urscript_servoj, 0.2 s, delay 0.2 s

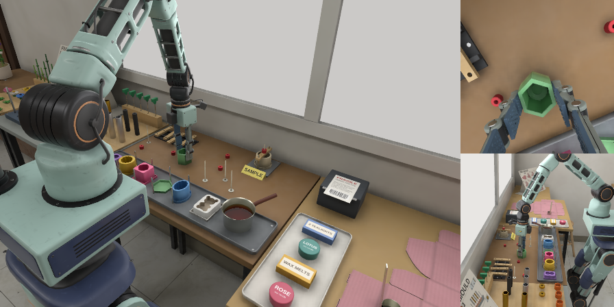R joints -14 48 7 102 -12 30 41, 498 160 44, 0 -1 -100, -20 -98 1, 47. Torso joints 421. Base. Camera -229 -519 634, 72 47 -52, 56 -83 3
servoj([-0.2374, 0.8433, 0.1277, 1.7818, -0.2126, 0.5311, 0.7114])
rq_move(169)
set_torso([0.421])
set_base([0.000, 0.000, 0.0000])

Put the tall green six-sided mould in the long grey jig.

servoj([-0.2301, 0.7829, 0.1373, 1.8121, -0.2047, 0.5615, 0.7021])
rq_move(172)
set_base([0.000, 0.000, 0.0002])
